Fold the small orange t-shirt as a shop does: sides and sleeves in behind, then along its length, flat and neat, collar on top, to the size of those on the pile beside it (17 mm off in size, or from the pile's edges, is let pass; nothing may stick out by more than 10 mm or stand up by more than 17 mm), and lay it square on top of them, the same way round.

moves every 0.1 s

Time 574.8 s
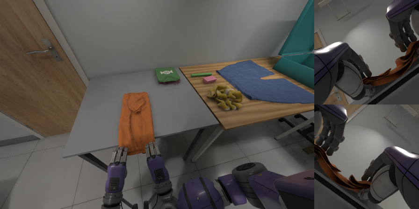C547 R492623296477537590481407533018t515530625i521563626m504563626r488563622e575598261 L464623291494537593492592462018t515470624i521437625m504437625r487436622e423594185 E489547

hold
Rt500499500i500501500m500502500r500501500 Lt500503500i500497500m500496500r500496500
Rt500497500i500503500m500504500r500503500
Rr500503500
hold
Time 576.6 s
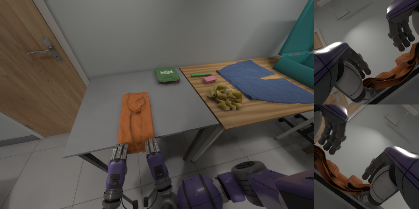C547 R491623299477536590481407533028t515525625i521568626m504568626r487569622e575597262 L464622294494537593492592462028t515475624i521432625m504432625r487431622e423595187 E489547

R498499509 L498500508
R499500508 L499500508
R499500506 L500500506
R499500504 L500500504
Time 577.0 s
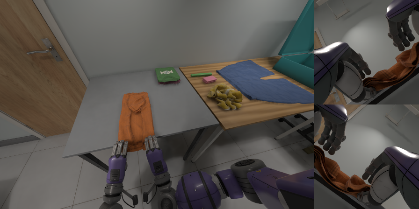C547 R491623303477536590481407533028t515525625i521568626m504568626r487569622e574597263 L463623298494537593492592462028t515475624i521432625m504432625r487431622e423596189 E489547

hold
hold
Rt500501500i500499500r500499500 Lr500502500
Lt501495499i500502499m500502499r500506500
Rt500502500i500498500m500499500r500496500 Lt500498500i500502500m500503500r500502500
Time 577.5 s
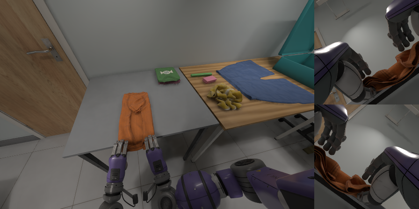C547 R490623303477536590481407533027t515526625i521568626m504568626r488568622e574597264 L463623298494537593492592462027t515474624i521432625m504432625r487434622e423596190 E489547

Rt500507499i500496499m500497499r500493500 Li500501500m500501500r500503500
Rt500502500i500498500m500499500r500498500 Lt500496499i500502500m500501500r500502500
Rm500499500r500501500 Lt500499500i500501500r500499500
Lt500499500m500501500r500502500
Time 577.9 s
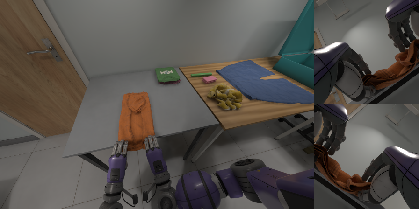C547 R490623303477537590481407533022t515529625i521565626m504567625r487565622e574597264 L463623298494537593492592462021t515471623i521434625m504434625r487436622e423596190 E489547

Lt500496500i500502500m500502500
Rt500502500i500498500m500497500r500498500 Lt500500501i500501500m500502500r500501500
Rt500505499i500496499m500498500r500494500 Li500499500m500501500r500502500
Rt501510497i500494498m500497499r500494500 Lt500496499i500502500m500502500r500503500
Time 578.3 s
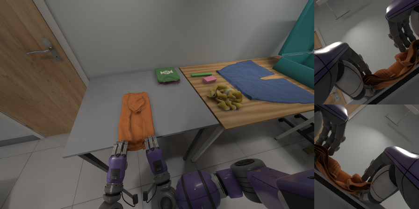C547 R490623303477537590481407533019t515530624i521563626m504564625r487563622e574597264 L463623298494537593492592462020t515471624i521435625m504436625r487438622e423596190 E489547

Rt501511497i500493498m500497499r500495500 Lt500499500i500499500m500500501r500501500
Rt500506498i500496499 Lt500495499i500502500m500501500r500501500
Rm500499500 Lt500501501r500497500
Rt500503500i500498500r500499500 Lt500498500i500501500m500502499r500502500
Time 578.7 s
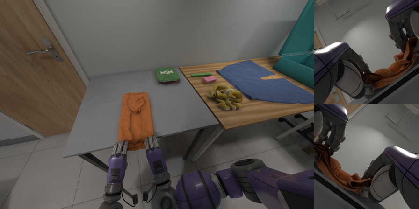C547 R490623303477537590481407533007t516538622i521558624m504562625r487558622e574597264 L463623298494537593492592462016t515468624i521436625m504437625r487438622e423596190 E489547

Rt500504499m500499499 Lt500494498i500503499m500503499
Rt500505499i500497499r500499500 Lt501489497i500505499m500504499r500504500
Rt500505499i500496499m500498500r500498500
hold
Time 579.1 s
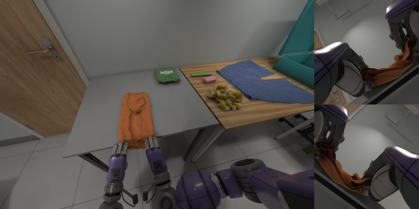C547 R490623303477537590481407533004t516540623i521557624m504561624r487557622e574597264 L463623298494537593492592462004t516459622i521440624m504440624r487442622e423596190 E489547

Li500502499m500502499r500501500
Rt500505498i500496499m501497499r500499500 Lt500497499i500503499r500501500
Rt500506498r500499500 Lm500503500
Lm500502500r500501500
hold
Ri499496499r500499500 Lt500496499r500501500
Lm500502500
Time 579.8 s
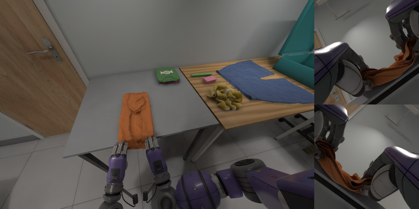C547 R490623303477537590481407533003t515540623i520557625m505559624r487555622e574597264 L463623298494537593492592462002t516459622i521441624m504442625r487444622e423596190 E489547

Li500503500
Ri500495498 Lr500501500
Lt500495499m500503499
Li499504499r500502500
Ri500496499 Lt500494498m500503499
Lm500504499
Li500505499
Lr500501500
Lt500493498
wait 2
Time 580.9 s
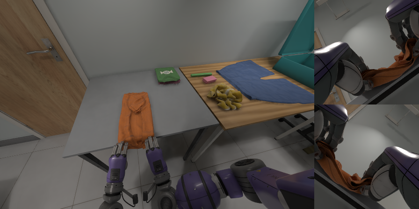C547 R490623303477537590481407533003t515540623i521556625m505559624r487554622e574597264 L463623298494537593492592462001t516460623i521443625m504443625r487447622e423596190 E489547

R500498500499500499500 L499498500i500505498r500501500
R500496501497500499500 L499496501498500499500t501492497m501504498
R500494502496500499500 L500494502496500499500e503498492
R500492502494500499500 L500492502494500499500
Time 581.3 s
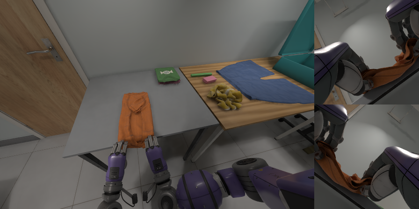C547 R490621303477541588480409537003t515540623i521556625m505559624r487554622e575596264 L463621299494541591493591459001t516459623i521442625m504443625r487448622e424596188 E489547

R501489503493500499500 L500489502492500499500m500504499
R500487503492500499500 L499487503491500499500
R500485503491500499500m500498500 L500485504491500498500
R500485504491500498500e506494508 L500485504491500498500
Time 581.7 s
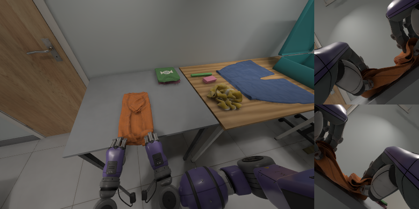C547 R491616304478551583479414547002t515540623i521556625m505559624r487554622e579594265 L463616300495551586494585448001t516459623i521443625m504444626r487448622e427595183 E489547

R500485505491500498500t501506498 L499486504491500499500
R499485505491500499500r500499500 L499485504491499499500
R499485506491500499500i500496498 L499482506492499498500e508503501
R499484508491500499500 L498482509492500498500e470501520
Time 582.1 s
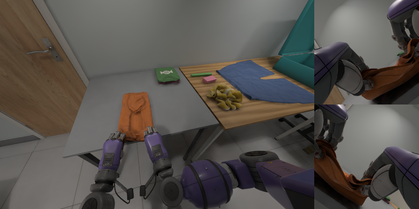C547 R490609307479564574477423559002t516540623i521556624m505559625r487554622e580591269 L462608302496563578497577437001t516460623i521443625m504444626r487448622e437596179 E489547

R497483512490500498500 L497484512490501499500e456500532
R497482514489500498500 L497484513488500499500
R497482515489500498500i499496499 L498483515488500498500
R497482517490500498500 L498483516488500498500
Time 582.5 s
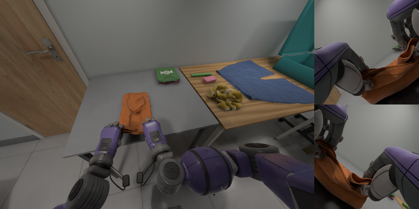C547 R489602312481575563474434571002t516540623i521556624m505558625r487553622e580588274 L461602308498575566499566425001t516460623i521443625m504444626r487448622e421597194 E489547

R497483517490500498500 L497484516489501498500
R497484517489500499500e493489520 L497484517489501498500
R497486518489500499500e492488520 L497486518489500498500
R496486519489500498500e491488519 L497487520489500499500
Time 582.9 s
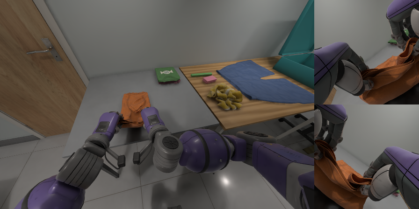C547 R488596320483585550473447580002t516540623i520556624m505558625r488553622e578584282 L460595315500585553499553415001t516460623i521443625m504444626r487448622e415596212 E489547

R496486522488501498500e490486519 L496486522488500498500
R496487523487501498500 L496487523487500498500
R496488523488500498500 L496487524487500498500
R496488523488500498500 L496488524488501498500
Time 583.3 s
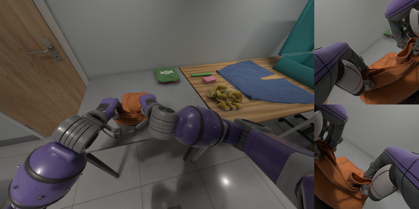C547 R486591329486593534472463589001t516540623i520555624m505558625r488553622e573578289 L459591324503593536500536407001t516460623i521443625m504444625r487448622e414594233 E489547

R497490521489500499500 L496489521490501498500
R497491518491500499500 L497491518491500498500
R498493512494500499500m500498499 L498493513493500499500
R498495508496500499500 L498495509496500499500
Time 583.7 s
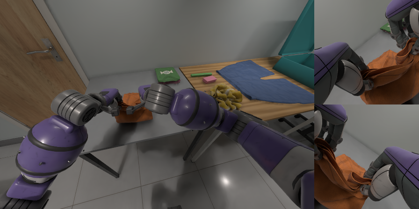C547 R485588335488596523472474592001t516540623i520555624m505558625r488553622e569574294 L458588330505597525500525403001t516460623i521443625m504444625r487448622e416590246 E489547

R499498504498500500500
L500499501
hold
hold
hold
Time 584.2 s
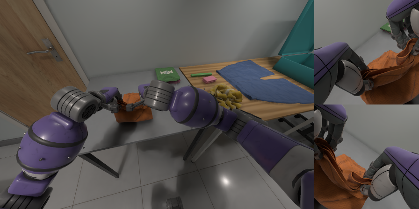C547 R485587336488597522472476593001t516540623i520555624m505558624r488553622e569573295 L457587331506597524501524403001t516460623i521443625m504444625r487448622e416589248 E489547

B501500500
B509500499
B524499497
L499502503 B539498496
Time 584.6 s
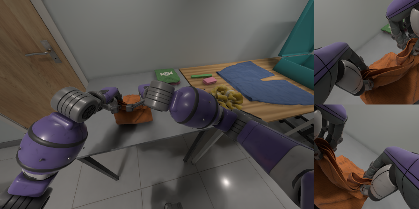C547 R485587336488597522472475593001t516540623i520555624m505558624r488553622e569574294 L457586332505597525501525403001t516460623i521443625m504444625r487448622e416589247 E489547

L499503505499500500500 B548497495
B546497495
B536498496
R500498497500500500500 B519499498
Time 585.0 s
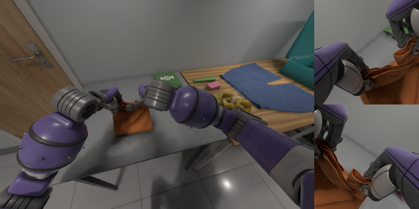C547 R485588336488597521472476593001t516540623i520555624m505558624r488553622e569573294 L457587331505597524501524403001t516460623i521443625m504444625r487448622e416589246 E489547

hold
hold
hold
hold
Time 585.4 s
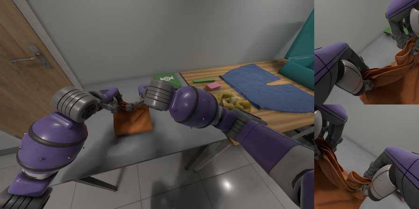C547 R485587336488597521472476593001t516540623i520555624m505558624r488553622e568573296 L457587331505597524501524403001t516460623i521443625m504444625r487448622e416589248 E489547

hold
hold
hold
hold
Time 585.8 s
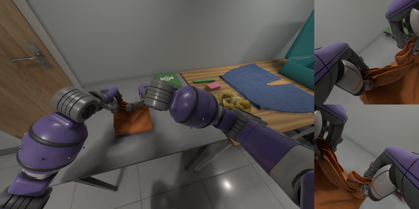C547 R485587336488597521472476593001t516540623i520555624m505558624r488553622e568573295 L457587331505597524501524403001t516460623i521443625m504444625r487448622e416589248 E489547

hold
R499501502499500500500 L499501502499500500500
R499502503497500500500 L499502503497500500500
R498504506495500499500 L498504506495500499500
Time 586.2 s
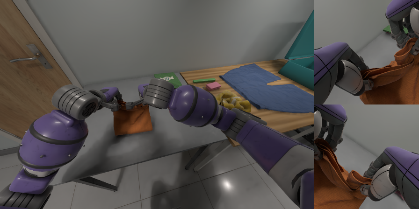C547 R485588336488597519472478593001t516540623i520555624m505558624r488553622e568573296 L457587332505597522501522402001t516460623i521443625m504444625r487448622e416589249 E489547

R497506508494500499500 L497506509494500499500
R495508510492500499500 L496508511492500499500
R495509512491500499500 L496509512491501498500
R495510513490501499500 L495510513490501498500
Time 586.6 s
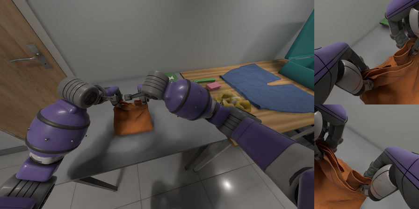C547 R483592341490599506472491596001t516540623i520555624m505558624r488553622e565572297 L455591337508599509500509400001t516460623i521443625m504444625r487448622e417586253 E489547

R495511514490501498500 L494510514490500499500
R495511513490500498500 L495511515490500499500
R496510513491500499500 L496511514491500499500
R497510513492500499500 L496510512492500499500
